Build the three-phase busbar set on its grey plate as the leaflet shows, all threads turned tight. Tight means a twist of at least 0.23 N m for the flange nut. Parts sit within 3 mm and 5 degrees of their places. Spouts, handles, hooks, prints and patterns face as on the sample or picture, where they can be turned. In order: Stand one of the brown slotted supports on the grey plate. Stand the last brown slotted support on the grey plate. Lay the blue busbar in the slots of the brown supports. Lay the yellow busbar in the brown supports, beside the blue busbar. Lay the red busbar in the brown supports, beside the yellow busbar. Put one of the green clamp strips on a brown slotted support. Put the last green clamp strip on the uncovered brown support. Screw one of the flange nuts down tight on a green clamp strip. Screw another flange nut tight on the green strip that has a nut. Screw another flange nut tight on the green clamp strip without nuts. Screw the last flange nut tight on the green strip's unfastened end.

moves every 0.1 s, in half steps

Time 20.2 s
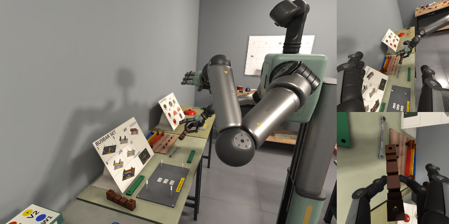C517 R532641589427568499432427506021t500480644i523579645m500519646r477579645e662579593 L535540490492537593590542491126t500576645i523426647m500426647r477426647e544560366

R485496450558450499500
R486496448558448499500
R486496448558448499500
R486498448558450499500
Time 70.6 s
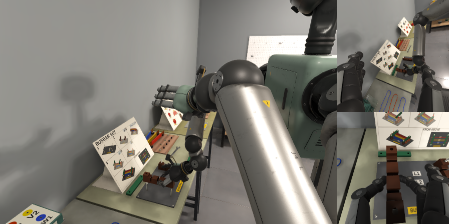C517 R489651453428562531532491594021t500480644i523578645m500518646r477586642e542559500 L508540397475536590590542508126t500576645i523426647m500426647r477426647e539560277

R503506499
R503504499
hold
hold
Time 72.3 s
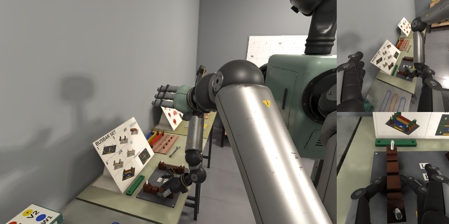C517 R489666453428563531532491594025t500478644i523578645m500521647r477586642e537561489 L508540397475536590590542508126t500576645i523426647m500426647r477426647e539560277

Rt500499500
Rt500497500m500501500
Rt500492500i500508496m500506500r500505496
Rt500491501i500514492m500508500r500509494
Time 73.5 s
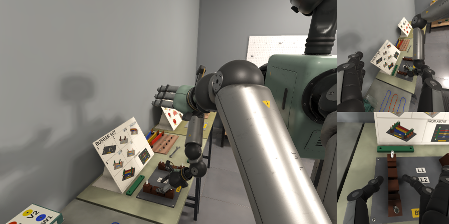C517 R489656452428563531532491594042t500469645i523602630m500529646r477602630e539559495 L508540397475536590590542508126t500576645i523426647m500426647r477426647e539560277

R503434502
R502446501
R502458501
R503478499500500500500
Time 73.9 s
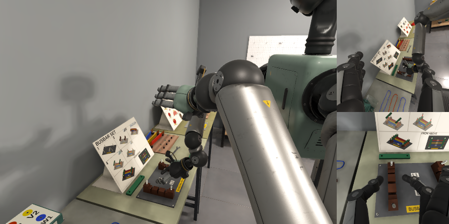C517 R489645453428562531532491594042t500469645i523602629m500529646r477602629e545559503 L508540397475536590590542508126t500576645i523426647m500426647r477426647e539560277

hold
hold
hold
R502498501 B499497502
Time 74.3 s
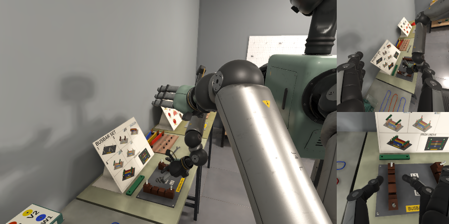C517 R489644453428563531532491594042t500469645i523602629m500529646r477602629e546560504 L508540397475536590590542508126t500576645i523426647m500426647r477426647e539560277

B498490505
B496482510
B494474514
B492467518
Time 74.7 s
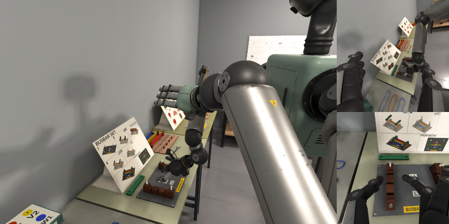C517 R490644455427562529530490595042t500469645i523602629m500529646r477602629e545560509 L510540400473536589590542510126t500576645i523426647m500426647r477426647e545560282

B491460522
B490454525
B489448529
B488444531
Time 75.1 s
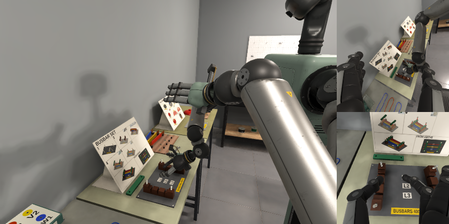C517 R493644465425562523522491597042t500469645i523602629m500529646r477602629e544560522 L517540412466536587589542517126t500576645i523426647m500426647r477426647e560560296

B487439534
B486436535
B485433537
B485432538
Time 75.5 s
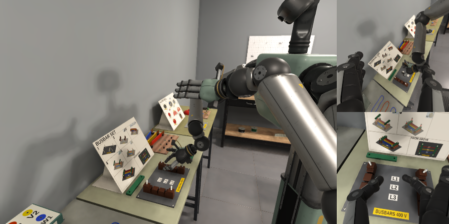C517 R495644478423562515512491599042t500469645i523602629m500529646r477602629e540560540 L525540428457536583587542526126t500576645i523426647m500426647r477426647e580560317

B486430539
B486430538
B486432538
B485432538
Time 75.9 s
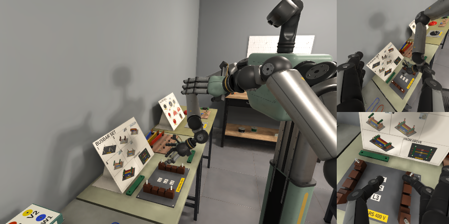C517 R496644493422562506500491600042t500469645i523602629m500529646r477602629e533560559 L532540446448537577583542536126t500576645i523426647m500426647r477426647e599560342

B486435536
B487438534
B488443531
B488447529
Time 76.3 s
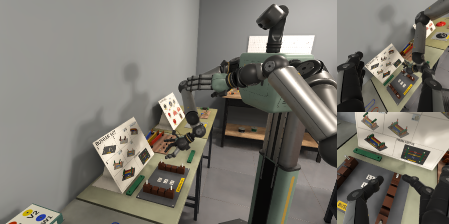C517 R496644506422562498490491599042t500469645i523602629m500529646r477602629e525560576 L536540464440537571579542544126t500576645i523426647m500426647r477426647e614560367

B490454526
B491460523
B492466519
B494474514
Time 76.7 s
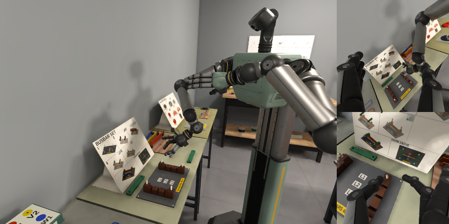C517 R494644515422562492483491598042t500469645i523602629m500529646r477602629e519560586 L537540475435537567576542550126t500576645i523426647m500426647r477426647e622560385

B496481510
B497488507
hold
hold
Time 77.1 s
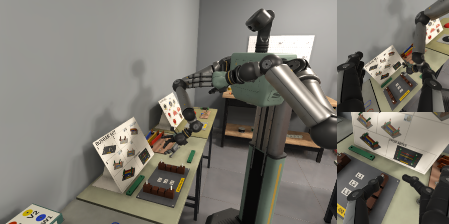C517 R494644518423563490481491598042t500469645i523602629m500529646r477602629e517560589 L537540479434537565574542552126t500576645i523426647m500426647r477426647e625560390

hold
Rt500497501i500499501m500503501r500499501
Rt500485504i500492507m500514504r500491507
Rt500472504i500481513m500526503r500481513
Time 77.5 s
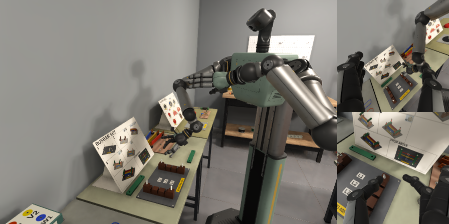C517 R494644517422562491481491598048t500467646i523601631m500533648r477601631e517560589 L538540478434536566574542552126t500576645i523426647m500426647r477426647e625560390

Rt500461500i500475515m500538500r500475515
Rt500466497i500479512m500529498r500479512
Rt500476495i500487506m500520496r500487506
Rm500510497
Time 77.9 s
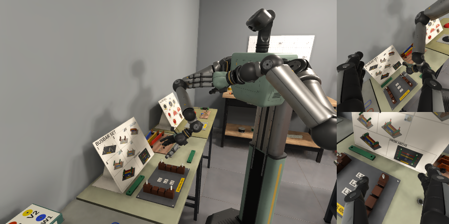C517 R494644517422562491481491598121t500430647i523577646m500568648r477576646e517560589 L538540478434537566575542552126t500576645i523426647m500426647r477426647e625560390

Rt500494498
Rt500498499m500501499
R500498507492506498500t500503500i500496500m500496500r500496500
R498498515482514494500t500507500i500493500m500492500r500493500
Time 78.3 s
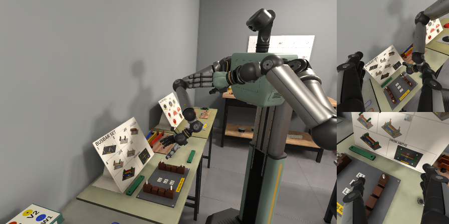C517 R494644517423563491482493598126t500426645i523573647m500571647r477573647e517560590 L538540478434536566575542552126t500576645i523426647m500426647r477426647e625560390

R493496524470524492500t500510500i500490500m500490500r500490500
R493496533460532489500t500511500i500489500m500489500r500490500
R491496539452540486500t500509500i500489500m500489500r500489500
R489498542447546483500t500508500i500489500m500489500r500489500
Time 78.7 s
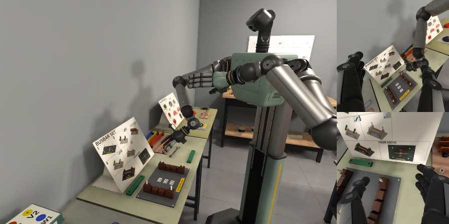C517 R492643523426566490506521598104t500437645i523560647m500559647r477561647e517555598 L538540478434536566575542552126t500576645i523426647m500426647r477426647e625560390

R488498544445548482500t500506500i500489500m500489500r500488500
R488498544445550482500t500506500i500489500m500489500r500488500
R488498544445552482500t500507500i500489500m500488500r500488500
R488498544448552482500t500508499i500489500m500488500r500488500
